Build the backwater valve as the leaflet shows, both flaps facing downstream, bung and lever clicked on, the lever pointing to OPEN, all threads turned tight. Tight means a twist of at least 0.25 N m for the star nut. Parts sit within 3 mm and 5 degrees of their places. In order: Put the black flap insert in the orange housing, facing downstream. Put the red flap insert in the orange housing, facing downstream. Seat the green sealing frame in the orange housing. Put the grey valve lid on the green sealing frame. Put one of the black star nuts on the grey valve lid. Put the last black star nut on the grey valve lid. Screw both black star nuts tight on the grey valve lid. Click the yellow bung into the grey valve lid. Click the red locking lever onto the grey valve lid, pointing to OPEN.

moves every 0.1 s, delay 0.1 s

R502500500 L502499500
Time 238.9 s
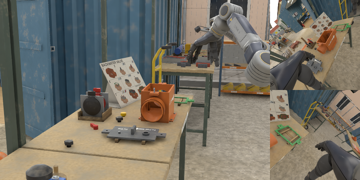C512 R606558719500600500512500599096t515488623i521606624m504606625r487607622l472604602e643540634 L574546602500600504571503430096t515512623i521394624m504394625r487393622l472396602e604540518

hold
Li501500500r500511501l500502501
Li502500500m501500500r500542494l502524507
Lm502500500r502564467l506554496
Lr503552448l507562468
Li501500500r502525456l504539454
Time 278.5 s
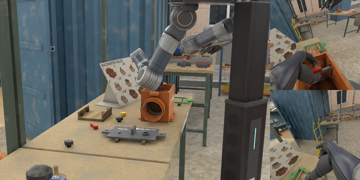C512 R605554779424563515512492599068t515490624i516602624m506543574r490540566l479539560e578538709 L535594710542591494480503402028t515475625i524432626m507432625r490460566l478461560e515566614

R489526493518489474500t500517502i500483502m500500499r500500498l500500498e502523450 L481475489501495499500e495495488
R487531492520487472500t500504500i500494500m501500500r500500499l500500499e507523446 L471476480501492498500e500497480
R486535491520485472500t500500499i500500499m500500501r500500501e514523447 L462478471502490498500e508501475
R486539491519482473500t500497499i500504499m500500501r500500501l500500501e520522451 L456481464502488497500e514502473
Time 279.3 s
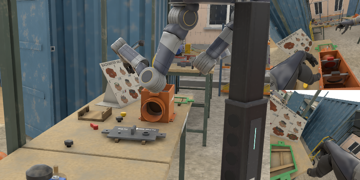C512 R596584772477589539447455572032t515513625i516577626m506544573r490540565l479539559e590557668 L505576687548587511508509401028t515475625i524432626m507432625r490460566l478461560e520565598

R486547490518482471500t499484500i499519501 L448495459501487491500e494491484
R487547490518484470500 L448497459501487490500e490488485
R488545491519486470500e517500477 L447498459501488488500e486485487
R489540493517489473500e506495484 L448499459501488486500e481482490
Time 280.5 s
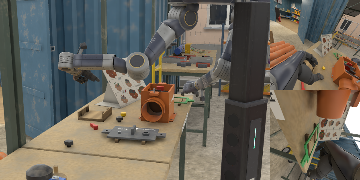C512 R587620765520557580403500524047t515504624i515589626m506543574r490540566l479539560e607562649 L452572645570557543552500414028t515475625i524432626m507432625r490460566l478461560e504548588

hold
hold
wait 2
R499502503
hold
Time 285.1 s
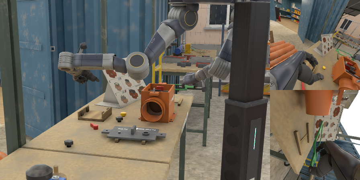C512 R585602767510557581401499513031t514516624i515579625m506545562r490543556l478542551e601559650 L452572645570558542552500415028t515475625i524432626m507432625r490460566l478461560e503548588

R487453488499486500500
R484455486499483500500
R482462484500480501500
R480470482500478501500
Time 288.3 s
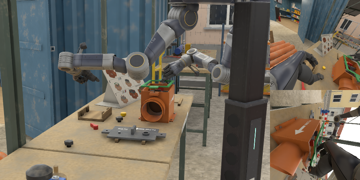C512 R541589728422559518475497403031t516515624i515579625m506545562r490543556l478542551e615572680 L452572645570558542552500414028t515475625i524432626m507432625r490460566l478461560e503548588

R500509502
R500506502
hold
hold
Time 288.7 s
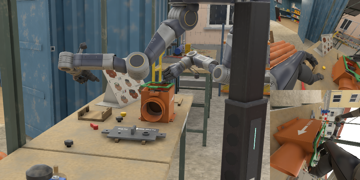C512 R541592728421559518475497403031t517515624i514579625m506545562r490543556l478542551e616573680 L452572645570558542552500414028t515475625i524432626m507432625r490460566l478461560e503548588

R500501502
R500499502t500518497
R500494502
R500489501
R500486501t498518497
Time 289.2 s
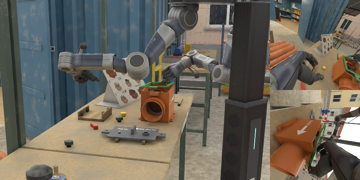C512 R541591728422559518475497403031t517515624i514579625m506545562r490543556l478542551e615573680 L452572645570558542552500415028t515475625i524432626m507432625r490460566l478461560e503548588

R500484501
R500485502
R501488502t503518497
R501492502
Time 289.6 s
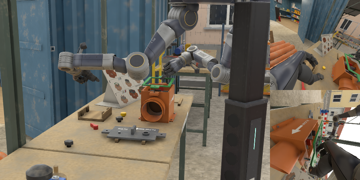C512 R541584728422559518475497403031t513516624i515579625m506545562r490543556l478542551e613572680 L452572645570558542552500414028t515475625i524432626m507432625r490460566l478461560e503548588

R500495501
R500498501
hold
R500500502
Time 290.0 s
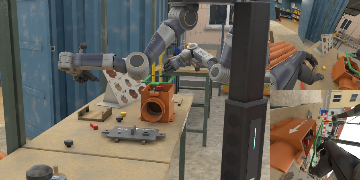C512 R541581728422559518475497403031t514515624i515579625m506545562r490543556l478542551e613572681 L452572645570558542552500414028t515475625i524432626m507432625r490460566l478461560e503548588

hold
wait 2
R500502502
R500503502
R501505502499501500500e500500497
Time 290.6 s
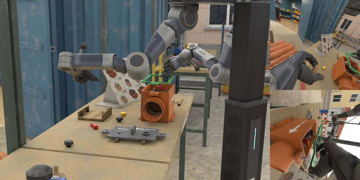C512 R541581728422559518475497403031t514515624i515579625m506545562r490543556l478542551e613572681 L452572645570558542552500414028t515475625i524432626m507432625r490460566l478461560e503548588

R501508501
R500511501t504518497
R501512501499500500500
R501513502
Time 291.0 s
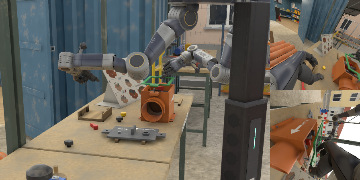C512 R541585728422559519474497403031t514515624i515579625m506545562r490543556l478542551e614572680 L452572645570558542552500415028t515475625i524432626m507432625r490460566l478461560e504548588

R500514502
R500514501
R500512501
R501509502
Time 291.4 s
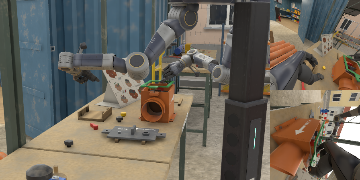C512 R541590728422560518474496403031t516515624i515579625m506545562r490543556l478542551e616573680 L452572645570558542552500414028t515475625i524432626m507432625r490460566l478461560e503548588

R501506502t500519497
hold
hold
R500501502
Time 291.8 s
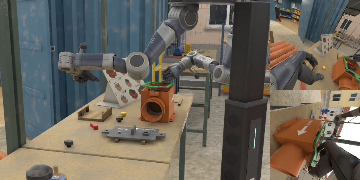C512 R541592728422559518474496403031t516515624i514579625m506545562r490543556l478542551e616573680 L452572645570558542552500415028t515475625i524432626m507432625r490460566l478461560e503548588

R500499502
R500494502
R500489501t499518497
R500486501
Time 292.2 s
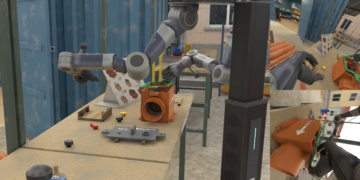C512 R541590728422560518474496403031t516515624i515579625m506545562r490543556l478542551e616573680 L452572645570558542552500415028t515475625i524432626m507432625r490460566l478461560e503548588

R500484501
R500485502
R500487502e492497499
R500492502e494498499
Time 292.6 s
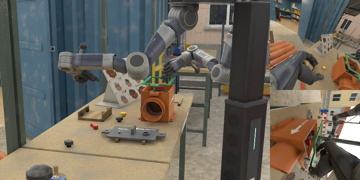C512 R541583728422560518474496403031t513516624i515579625m506545562r490543556l478542551e614572680 L452572645570558542552500414028t515475625i524432626m507432625r490460566l478461560e503548588

R500495501e497499499
hold
Rt504518497
hold
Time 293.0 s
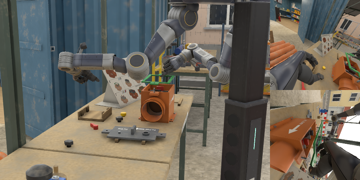C512 R541581728422560519474496403031t513516624i515579625m506545562r490543556l478542551e612571680 L452572645570558542552500414028t515475625i524432626m507432625r490460566l478461560e503548588

hold
R501502502
R501503502
R501505502499500500500
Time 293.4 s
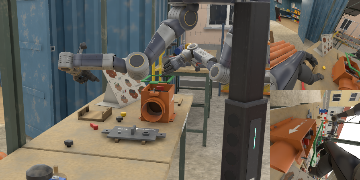C512 R541581728422560518474496403031t515515624i515579625m506545562r490543556l478542551e612571680 L452572645570558542552500414028t515475625i524432626m507432625r490460566l478461560e504548588

R500508501
R500510501
R501512501499500500500
R501514502
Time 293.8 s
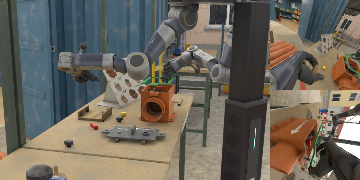C512 R541585728422560518474496403031t515515624i515579625m506545562r490543556l478542551e613572680 L452572645570558542552500415028t515475625i524432626m507432625r490460566l478461560e504548588

R500514502
R500513501
R500512501
R501509502
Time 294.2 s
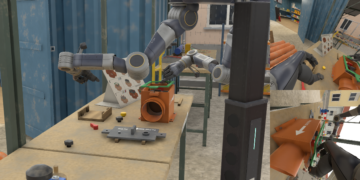C512 R541591728422560518474495403031t516515624i515579625m506545562r490543556l478542551e615572680 L452572645570558542552500414028t515475625i524432626m507432625r490460566l478461560e503548588

R501506502
Rt499518497
hold
R500503502
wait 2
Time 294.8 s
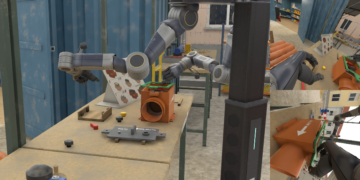C512 R541592728422560518474495404031t515515624i514579625m506545562r490543556l478542551e616573680 L452572645570558542552500414028t515475625i524432626m507432625r490460566l478461560e503548588

hold
R500503502499500500500
R500502502497500500500
R500502502496500501500
R500502502495500501500
R500501502495500501500
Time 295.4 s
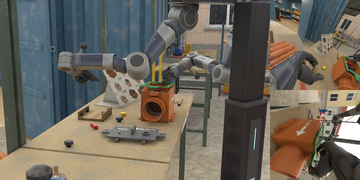C512 R541592728421559516474491404031t514516624i514579625m506545562r490543556l478542551e615572680 L452572645570558542552500415028t515475625i524432626m507432625r490460566l478461560e503548588

R500501502496500500500
R500501502
R500501502499500500500
Rt505518497
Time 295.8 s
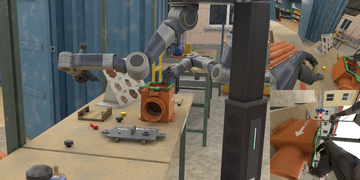C512 R541592728421560513474486404031t512516624i515579625m506545562r490543556l478542551e614572681 L452572645570558542552500415028t515475625i524432626m507432625r490460566l478461560e503548588

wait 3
R500501502500500500500
R500501501502500500500
R500501501503500500500t506518497
R500502501503500499500
R500502501503500499500
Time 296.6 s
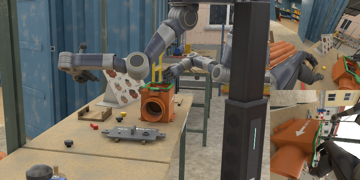C512 R541592728421559515474490404031t513516624i515579625m506545562r490543556l478542551e615572680 L452572645570558542552500414028t515475625i524432626m507432625r490460566l478461560e504548588

R501502501502500499500
hold
R500501502500500500500
hold
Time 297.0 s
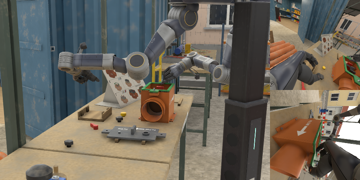C512 R541592728422560517474493404031t514516624i515579625m506545562r490543556l478542551e616573680 L452572645570558542552500414028t515475625i524432626m507432625r490460566l478461560e504548588

hold
Rt504514498i501486498
Rt501505500i500495500
Rt500499500i500501500
Rt500498500i500502500
Rt501497500i500503500
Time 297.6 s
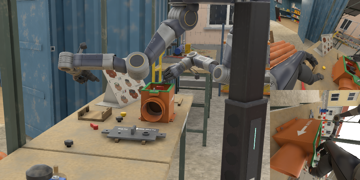C512 R541592728422560517474493404033t513514624i515581626m506545562r490543556l478542551e616573680 L452572645570558542552500414028t515475625i524432626m507432625r490460566l478461560e504548588

Rt501496500i500504500
Rt501491500i500509500m500499505r500498504l500499501
Ri500507500m500499506r500499503l501498505
R501499501i500504500m500501507r500498507l500499504
R503496501m500500506r500500504l500499503
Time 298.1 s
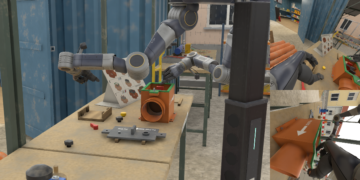C512 R541592728422560517474493404046t514505624i515589626m506544567r490542559l479540554e616573680 L452572645570558542552500414028t515475625i524432626m507432625r490460566l478461560e503548588

R506491500m500500505r500500504l500500502e499500498
R508485500m500499504r500500502
R509479499r500500502l500500502
R511475499r500500502
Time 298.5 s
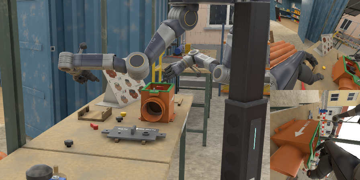C512 R544587728422560517474493404047t515504624i515589626m506544573r490541564l478540557e616573679 L452572645570558542552500414028t515475625i524432626m507432625r490460566l478461560e503548588

R511475500r500500502l500500502
R509477500r500499501
R506484500r500499501l501500501e499500503
R504490501e502500504
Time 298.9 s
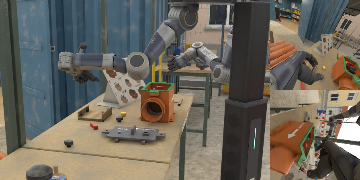C512 R548576727422560517474493404047t514504624i515589626m506543574r490541566l478540559e615573680 L452572645570558542552500414028t515475625i524432626m507432625r490460566l478461560e503548588

hold
Rl500499501
R500501502
hold
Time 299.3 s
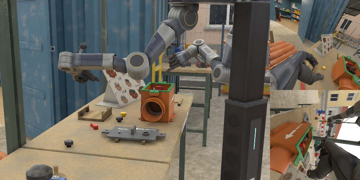C512 R549574727422560517474493404047t514504624i515589626m506543574r490540566l478539560e616573681 L452572645570558542552500415028t515475625i524432626m507432625r490460566l478461560e503548588

hold
Rt501498500i501502500m500500504
Rt501493501i503508500m499504522
Rt500488500i506511500m498525543
Rt500487499i506513499m499549544
Rt500491498i506509498m500558528
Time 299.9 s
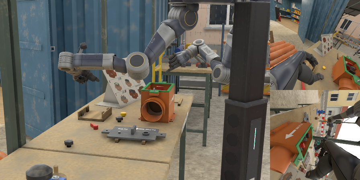C512 R549574727422560517474493404060t515497625i518597626m505547597r490540566l478539560e616573681 L452572645570558542552500415028t515475625i524432626m507432625r490460566l478461560e504548588

Ri503505499m502537509
Rm502520501
Rt500499500
hold
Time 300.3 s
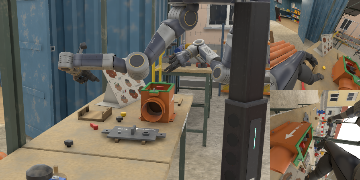C512 R549574727422560517474493404096t515488623i524606624m506602626r490540566l478539560e616573681 L452572645570558542552500414028t515475625i524432626m507432625r490460566l478461560e504548588

hold
hold
R499500501499503498500
R497500500498507495500t500504501i500493501m500496499
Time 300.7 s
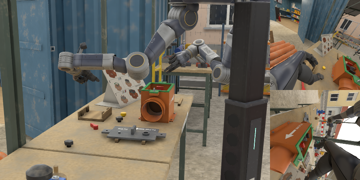C512 R549574727422560517473493404096t515488623i524606624m507606626r490540566l478539560e616573681 L452572645570558542552500415028t515475625i524432626m507432625r490460566l478461560e504548588

R496500498496514490500t500511501i500485501m500488499
R494501497493520486500i500486501m500489500
R491501496490526484500t500513500i500488500m500487500
R489501497488530482500t500512500i500488500m500488500
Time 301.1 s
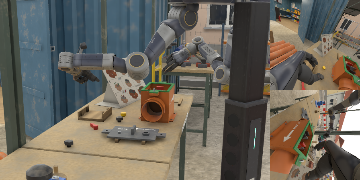C512 R547574726436572527454492412082t515497624i523593625m507597625r490540566l478539560e618573679 L452572645570558542552500414028t515475625i524432626m507432625r490460566l478461560e503548588

R489500497485531482500t500513500i500489500m500488500e484495492
R489501498482532484500t500514500i500489500m500488500e476492491
R490502499480532486500t500512500i500488500m500488500e476491491
R490503500478532489500t500510500i500495500m500488500e476490492
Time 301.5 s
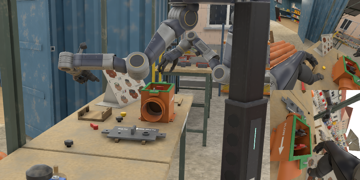C512 R544575724472591531417493445054t515512624i523579626m507582625r490540566l478539560e613571675 L452572645570558542552500415028t515475625i524432626m507432625r490460566l478461560e503548588

R491503500477532492500t500503500i500495500m500495500e479490491 L501500502
R492504500477532494500t500502500m500496500e482491491
R493504501476532497500t500503500e487492490
R493505501476532501500t500502500i500498500e492494488
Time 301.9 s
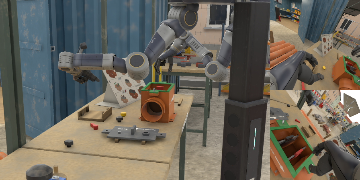C512 R540577722495600504400495493037t515520624i523572626m507572625r490540566l478539560e603567672 L452572645570558542552500414028t515475625i524432626m507432625r490460566l478461560e504548588

R494505501477532504500t501508499i500495499m500495499r500500498l501501498e499497486
R495506500477532506500t500502500i500499500m500499500r499500500l501500500e505499484
R496506500479531509500i500501500r500500501e512501481
R497506499481529511500t499498500r500500501l500500501e517503479
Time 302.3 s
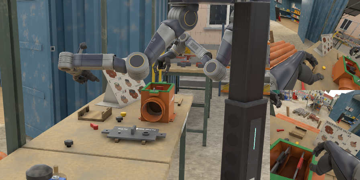C512 R537579721484595473410497543027t516526624i523568625m507568625r490540565l479539559e602565666 L452572645570558542552500414028t515475625i524432626m507432625r490460566l478461560e504548588

R498506499484525510500m500501500e518502479
R499505500488520509500t500499500e516500481
R499504501492513506500
R499503501496507503500
